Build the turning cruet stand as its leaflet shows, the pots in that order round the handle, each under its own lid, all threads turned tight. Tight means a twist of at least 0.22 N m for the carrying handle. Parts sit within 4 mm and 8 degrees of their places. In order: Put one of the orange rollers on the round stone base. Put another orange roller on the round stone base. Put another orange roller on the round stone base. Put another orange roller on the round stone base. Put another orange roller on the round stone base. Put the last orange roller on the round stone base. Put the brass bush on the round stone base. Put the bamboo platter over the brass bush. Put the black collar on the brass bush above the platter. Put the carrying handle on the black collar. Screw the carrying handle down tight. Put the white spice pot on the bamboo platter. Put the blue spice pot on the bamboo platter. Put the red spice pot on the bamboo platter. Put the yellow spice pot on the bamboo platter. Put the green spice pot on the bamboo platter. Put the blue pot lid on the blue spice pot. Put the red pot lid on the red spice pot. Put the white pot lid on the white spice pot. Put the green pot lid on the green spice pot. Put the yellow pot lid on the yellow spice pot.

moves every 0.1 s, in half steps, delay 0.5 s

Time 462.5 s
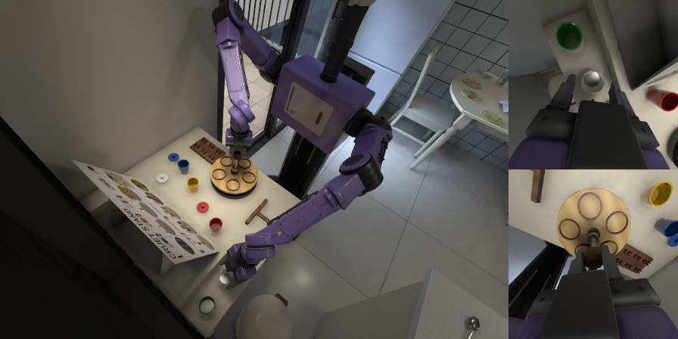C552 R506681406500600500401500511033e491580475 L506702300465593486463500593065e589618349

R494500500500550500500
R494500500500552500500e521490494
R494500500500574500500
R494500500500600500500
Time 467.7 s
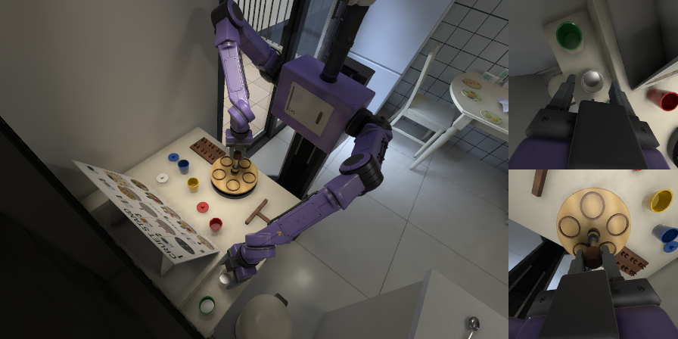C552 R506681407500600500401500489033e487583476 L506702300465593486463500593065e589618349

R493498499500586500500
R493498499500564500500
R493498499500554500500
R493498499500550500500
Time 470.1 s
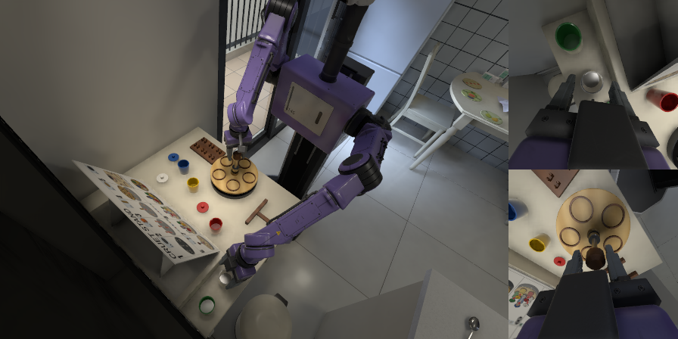C552 R506681406500600500595500532045e530568462 L505702300465593486463500593065e589618349

R500498500498364499500
R498500499498364499500
R500500500498364499500e424518527
R500500500499364502500
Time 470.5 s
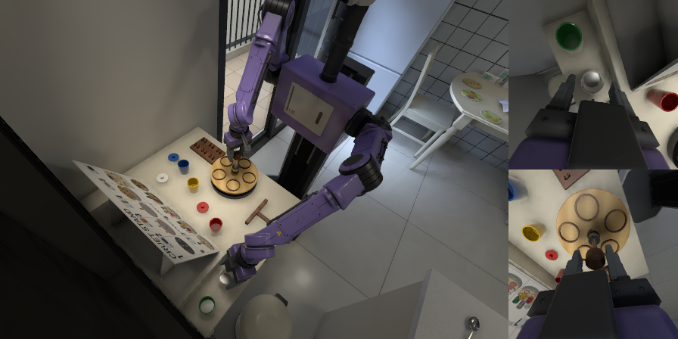C552 R506681406500600500575500566045e523568464 L505702300465593486463500593065e589618349

R500500500499364502500e424528527
R500500500499364502500
R500500500500364500500
R498500499500364500500e425540525
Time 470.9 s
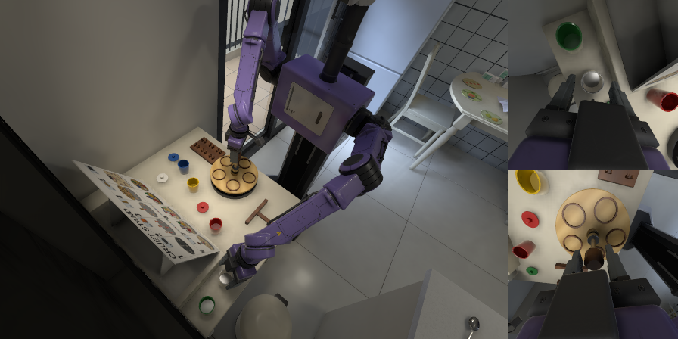C552 R506681406501600500512500599045e511570468 L505702300465593486463500593065e589618349

R498500499500362500500
R498500499497362500500
R500500500497370500500
R499500502499404502500e456536515
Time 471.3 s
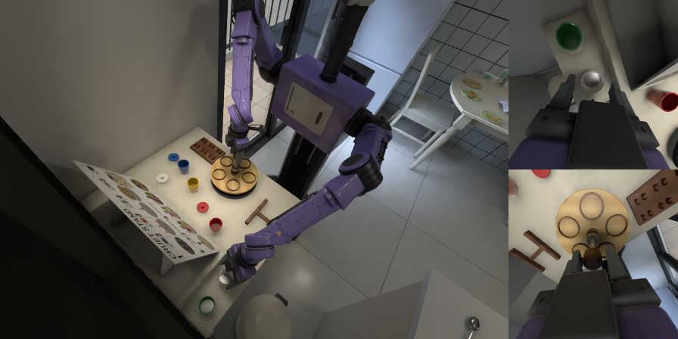C552 R506681406500600500442500582045e500574472 L505703300465593486463500593065e589618349

hold
R500500500500476500500
hold
hold
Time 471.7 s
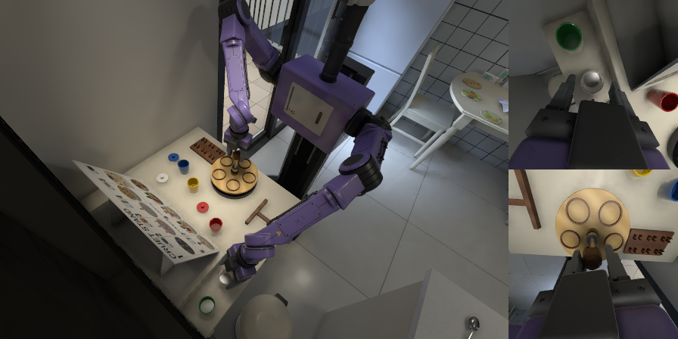C552 R506681406501600500402501522045e489581475 L505702300465593486463500593065e589618349

hold
R499498502500500500460
R499498502500500500460
R494500500502500501467
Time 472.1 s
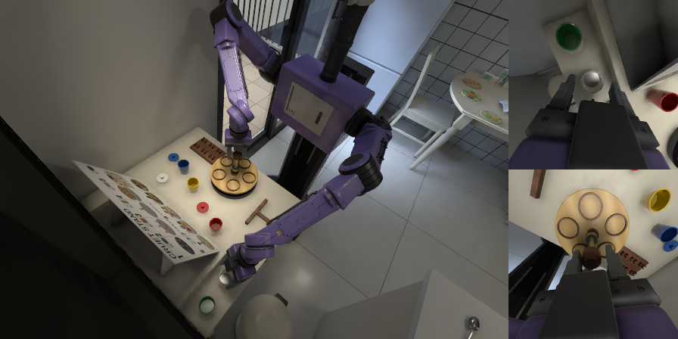C552 R506681406500600500401500489045e486584476 L505702300465593486463500593065e589618349

hold
R494498500500508500500
R494498500500542500500
R494500500500582500500
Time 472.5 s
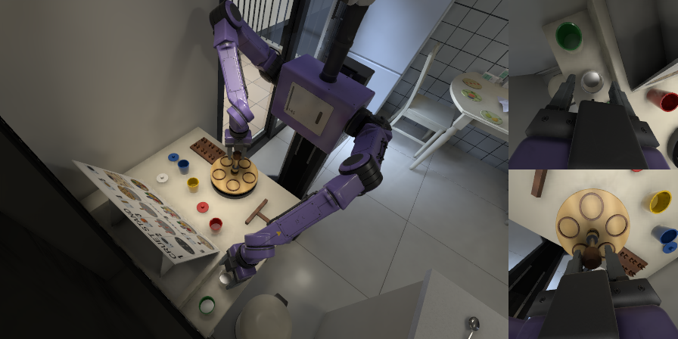C552 R506681406501600500401501488033e486584476 L506702300465593486463500593065e589618349

R494500500502614501500e551460483
R494500500503630500500
R494498500501636498500
R494498500501634498500
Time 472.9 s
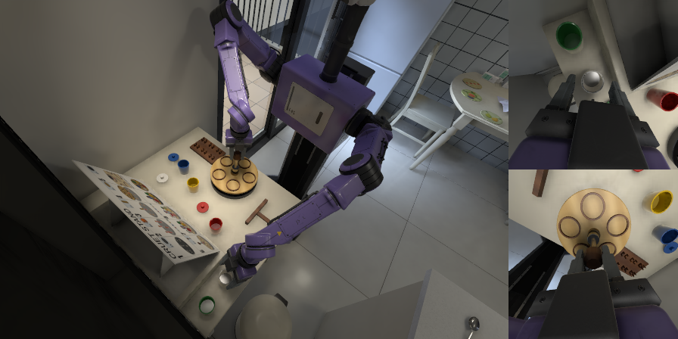C552 R506681406501600500400501490033e487583476 L506702300465593486463500593065e589618349

R494498500500612500500
R494498500502586501500
R494498500502564501500e533484489
R493498502502554501500
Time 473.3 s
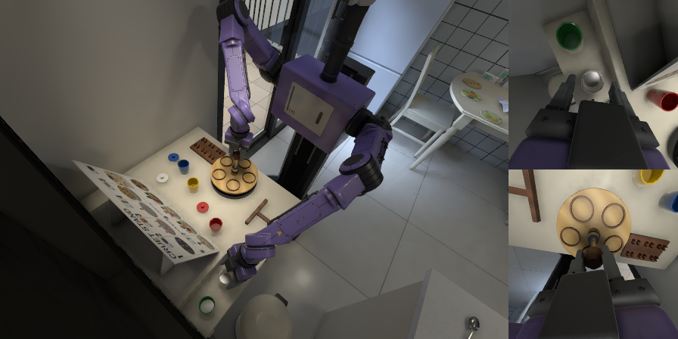C552 R506681406501600500410501545033e495577474 L506702300465593486463500593065e589618349

R493498502502550501500
R493498502502552501500
R493498502502574501500
R493498502502600501500e554484480
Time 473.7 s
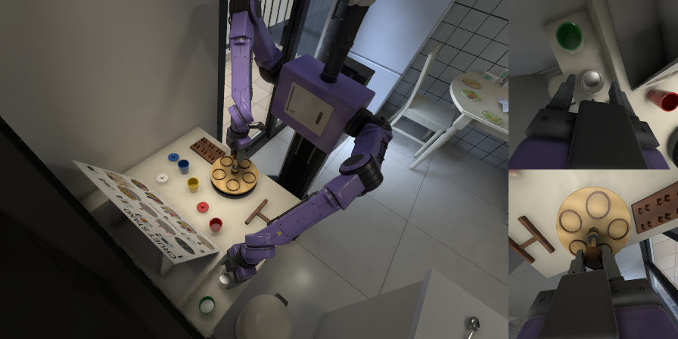C552 R506681406501600500449501586033e503573471 L506702300465593486463500593065e589618349

R493498502502622501500
R493498502502630501500
R493498502502610501500
R493498502502586501500
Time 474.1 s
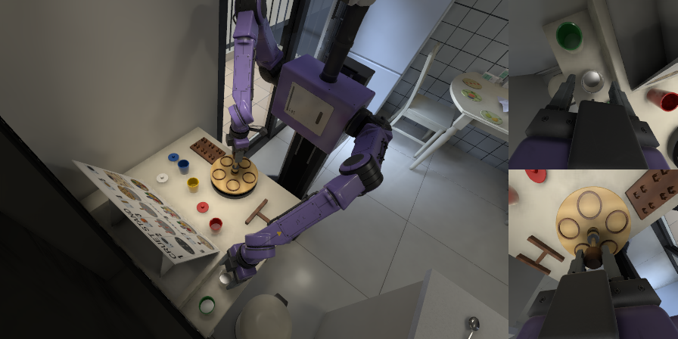C552 R506681406501600500474501597033e507571470 L506702300465593486463500593065e589618349

R493498502502564501500
R493498502502554501500
R493498502502550501500
R493498502502548501500
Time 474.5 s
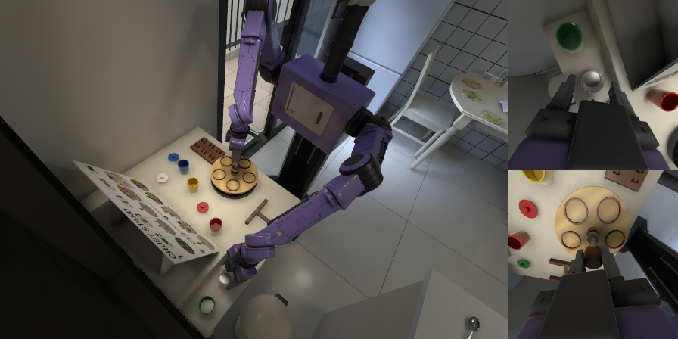C552 R506681406501600499534500594033e517569467 L506702300465593486463500593065e589618349

R493498502502548501500
R493498502503548500500e522500490
R493498502503548500500
R493498502503548500500
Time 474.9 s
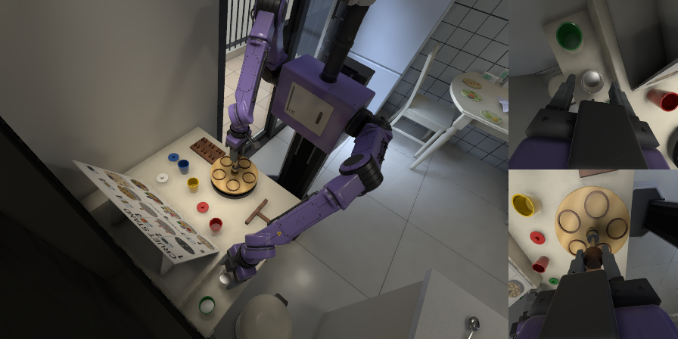C552 R506681406501600499565500576033e522568465 L506702300465593486463500593065e589618349

R493498502503546500500
R493498502503544500512
R493498502503534500500
hold
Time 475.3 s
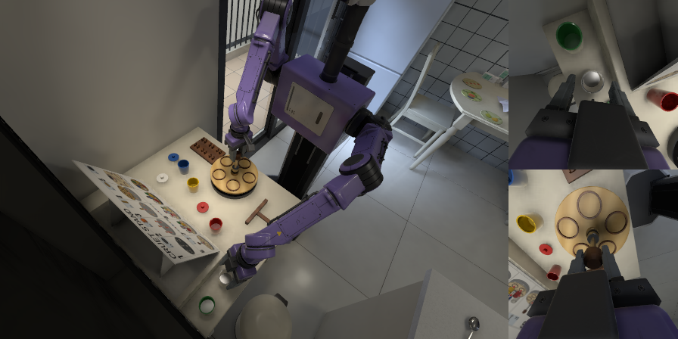C552 R506681406501600499581500558033e526568463 L506702300465593486463500593065e589618349

R499500502
R502500501502496501500
R502500501500460500500
R500500500499420502500e456498517
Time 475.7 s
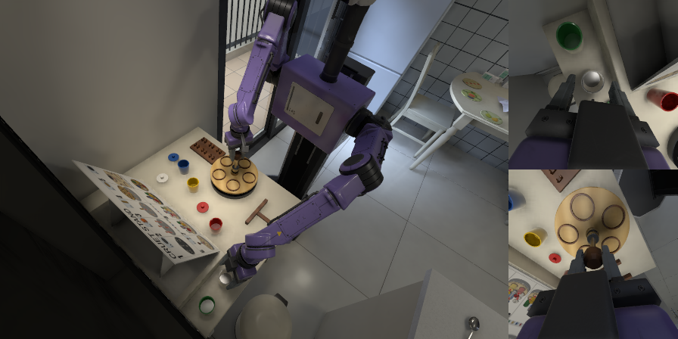C552 R506681406501600499593500537044e529568462 L506702300465593486463500593065e589618349

R500500500500388500500
R500500500500372500500
R500498500500366500500
R500498500497364500500e426510528
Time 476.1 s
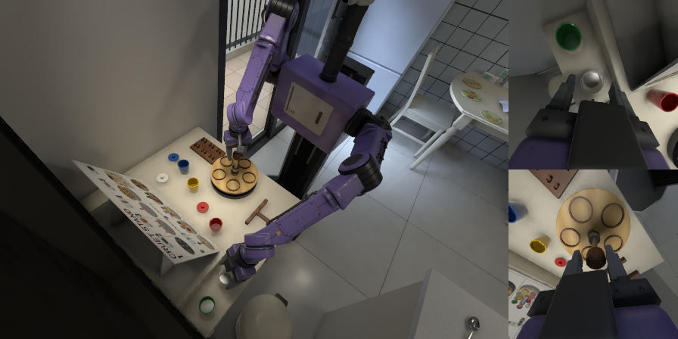C552 R506681406501600500594499533045e530568462 L505703300465593486463500593065e589618349

R500498500497364500500
R500500500498362499500
R500500500500364500500e421524527
R500500500500364500500
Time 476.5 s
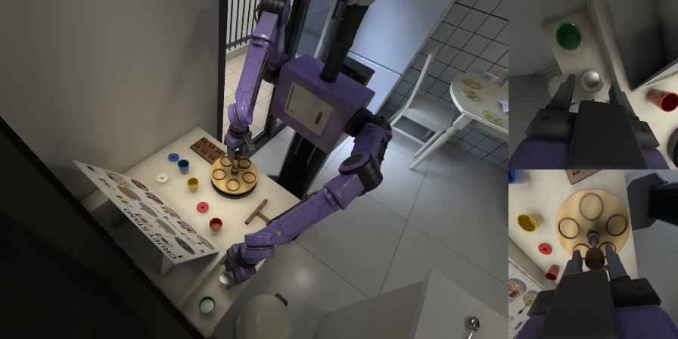C552 R506681406501600500562499579045e520568465 L505703300465593486463500593065e589618349

R498500499499364502500
R498500499499364502500
R500500500499364502500e428540525
R500500500500364500500
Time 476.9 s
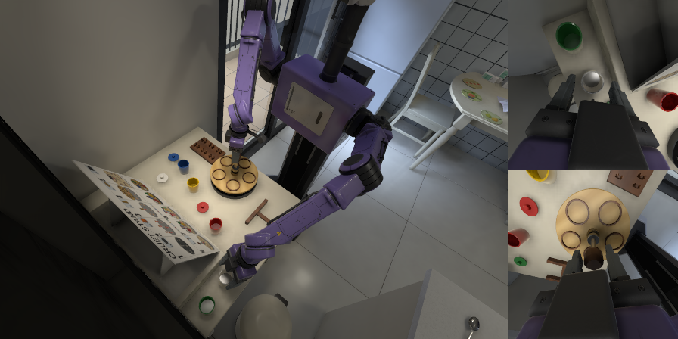C552 R506681406501600500493500600045e509570469 L505702300465593486463500593065e589618349

R500500500500364500500
R497500500500370500500
R497500500500404500500
R500500500500444500500
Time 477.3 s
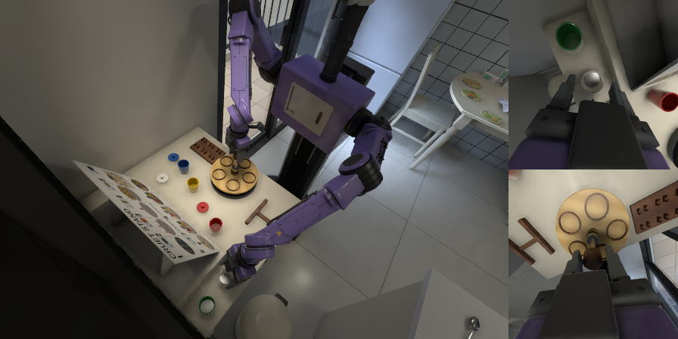C552 R506681406500600500428500570045e497575473 L505702300465593486463500593065e589618349

hold
hold
hold
hold
